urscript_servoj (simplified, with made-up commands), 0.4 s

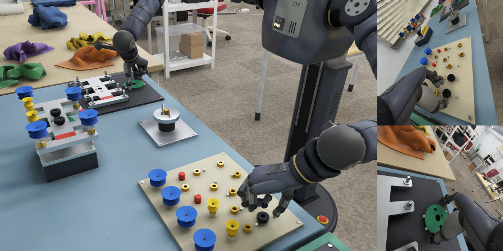R joints 93 36 -121 75 -88 99 -13, 529 -351 15, 0 0 -100, -64 -77 0, 88, tips 15 -5 124, 23 98 125, 7 98 125, -10 40 66, -22 39 60. L joints 33 56 -18 75 89 -79 -58, 544 431 41, 0 0 -100, -58 82 0, 35, tips 15 -22 124, 24 -72 125, 6 -72 125, -10 -40 66, -21 -39 60. Torso joints 651. Base. Camera 934 791 547, -42 -74 -52, -87 49 1
right: servoj([1.6285, 0.6310, -2.1147, 1.3083, -1.5330, 1.7232, -0.2328])
right: rq_move(20)
right: set_thumb([0.015, -0.005, 0.124])
right: set_index([0.023, 0.098, 0.125])
right: set_middle([0.007, 0.098, 0.125])
right: set_ring([-0.010, 0.040, 0.066])
right: set_little([-0.022, 0.039, 0.060])
left: servoj([0.5743, 0.9779, -0.3201, 1.3123, 1.5482, -1.3809, -1.0061])
left: rq_move(161)
left: set_thumb([0.015, -0.022, 0.124])
left: set_index([0.024, -0.072, 0.125])
left: set_middle([0.006, -0.072, 0.125])
left: set_ring([-0.010, -0.040, 0.066])
left: set_little([-0.021, -0.039, 0.060])
set_torso([0.651])
set_base([0.000, 0.000, 0.0000])

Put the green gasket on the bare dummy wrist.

right: servoj([1.6416, 0.6376, -2.1108, 1.3193, -1.5304, 1.7335, -0.2320])
right: set_index([0.024, 0.098, 0.126])
right: set_ring([-0.010, 0.040, 0.067])
left: rq_move(160)
left: set_index([0.024, -0.073, 0.125])
left: set_little([-0.020, -0.039, 0.060])
set_base([0.000, 0.000, 0.0003])
